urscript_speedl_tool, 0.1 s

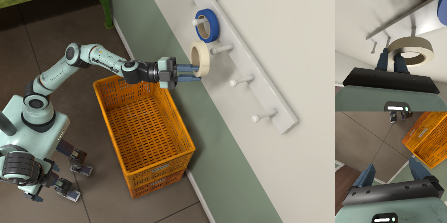R -332 980 192, 0 100 0, 35 0 94, 94. L 145 779 507, 95 -28 -16, -12 -75 65, 21. Camera 2237, 6 90 43, 100 -6 0

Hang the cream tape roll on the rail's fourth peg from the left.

speedl(in_tool([0.000, 0.000, 0.000, 0.00, 0.00, 0.00]), a=5) # right
rq_move(0) # right
speedl(in_tool([0.062, 0.019, 0.084, 0.01, -0.05, -0.14]), a=5) # left
rq_move(254) # left
